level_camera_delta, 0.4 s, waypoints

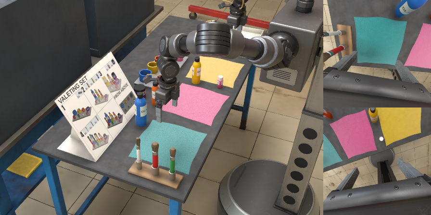R 329 793 1568, 0 100 0, 51 0 86, 110. L 23 923 1194, 0 100 0, 51 0 86, 110. Base. Camera 1110, 0 60 80, 100 0 0

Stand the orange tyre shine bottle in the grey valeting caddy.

R499507502500505500494
